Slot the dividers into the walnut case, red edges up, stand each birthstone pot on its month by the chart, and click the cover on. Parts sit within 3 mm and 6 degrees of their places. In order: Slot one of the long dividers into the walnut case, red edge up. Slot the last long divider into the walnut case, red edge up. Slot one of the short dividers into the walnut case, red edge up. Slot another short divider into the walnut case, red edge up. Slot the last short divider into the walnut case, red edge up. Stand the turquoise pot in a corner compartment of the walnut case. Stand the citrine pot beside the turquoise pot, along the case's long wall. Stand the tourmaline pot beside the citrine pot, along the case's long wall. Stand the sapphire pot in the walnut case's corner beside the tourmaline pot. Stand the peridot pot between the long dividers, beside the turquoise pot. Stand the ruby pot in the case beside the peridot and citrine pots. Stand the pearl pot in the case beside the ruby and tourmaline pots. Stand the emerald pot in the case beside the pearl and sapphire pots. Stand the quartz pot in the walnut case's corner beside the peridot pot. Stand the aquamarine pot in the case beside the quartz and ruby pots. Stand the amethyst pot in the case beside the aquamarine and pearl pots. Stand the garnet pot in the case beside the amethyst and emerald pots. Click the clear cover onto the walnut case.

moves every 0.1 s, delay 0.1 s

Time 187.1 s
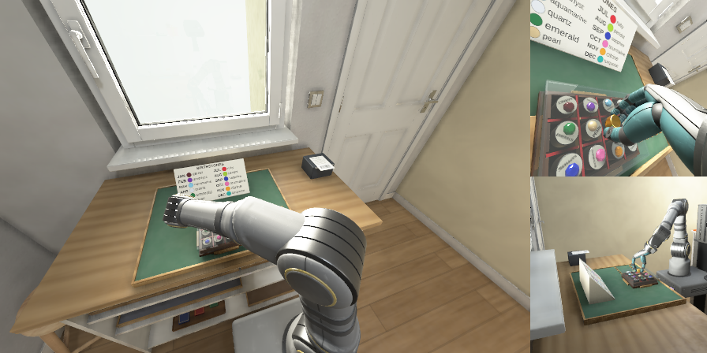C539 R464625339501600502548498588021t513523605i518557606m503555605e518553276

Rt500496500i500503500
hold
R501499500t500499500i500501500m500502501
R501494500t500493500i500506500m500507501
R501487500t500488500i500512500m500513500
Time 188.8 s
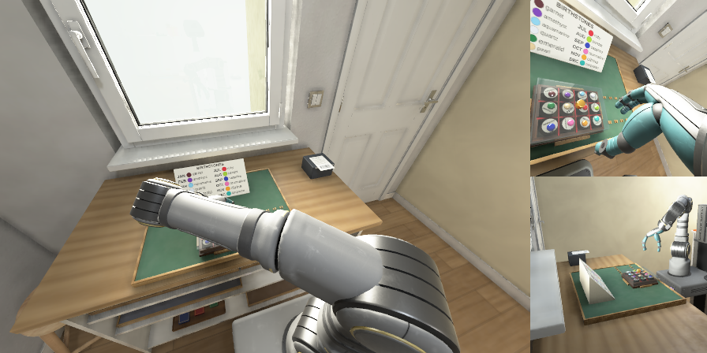C539 R469600322501600502548498588060t512503605i518576606m503575606e531551265

hold
hold
hold
hold
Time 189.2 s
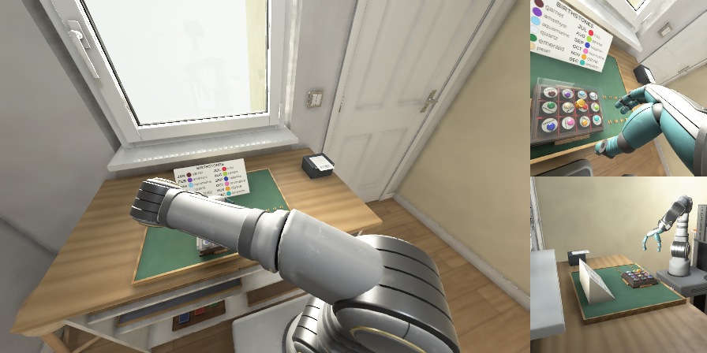C539 R469599322501600502548498588060t512503605i518576606m503575606e531551265

hold
hold
hold
hold
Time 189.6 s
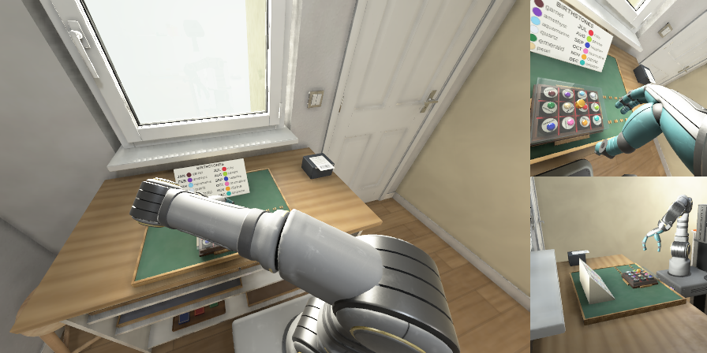C539 R469599322501600502548498588060t512503605i518576606m503575606e531551265

done
